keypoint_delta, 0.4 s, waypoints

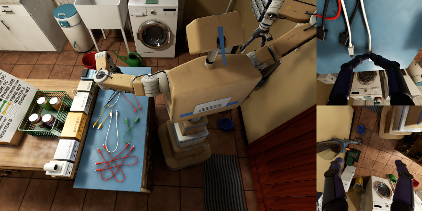R 593 784 851, 0 100 0, -97 0 -24, 126, tips 0 -74 146, 0 74 147. L -353 1045 851, 4 96 29, -99 0 13, 0, tips 0 7 145, 0 -6 145. Base. Camera 1077, -3 88 48, 100 3 0

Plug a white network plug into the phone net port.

R500500499501500500501500500 L493456470480501503520501498t500512502i500488502 B500500500
